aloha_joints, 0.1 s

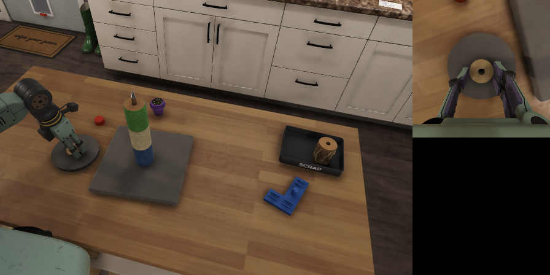R joints -83 103 80 115 75 85 -9, 655 158 36, 14 -7 -99, -41 -91 0, 48. Torso joints 621. Base. Camera 82 -333 806, 67 7 -74, 14 -99 4
[-1.451, 1.797, 1.391, 2.003, 1.311, 1.481, -0.157, 0.40, 0.621, 0.000, 0.000, 0.000]

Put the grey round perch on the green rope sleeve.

[-1.443, 1.838, 1.331, 1.966, 1.252, 1.526, -0.144, 0.34, 0.621, 0.000, 0.000, 0.000]
